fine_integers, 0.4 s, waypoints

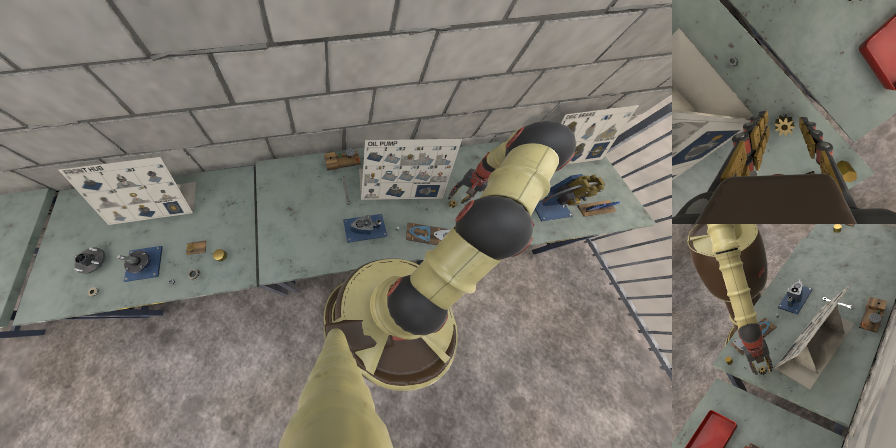R 491 -480 58, 0 0 -100, -63 -77 0, 50. Base. Camera 35 177 1027, 37 -4 -93, -12 -99 0
49119,-48003,5824,29594,-10542,-7,4995,0,0,0

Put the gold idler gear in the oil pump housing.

48027,-47067,4468,29389,-11142,-61,4996,6,10,0
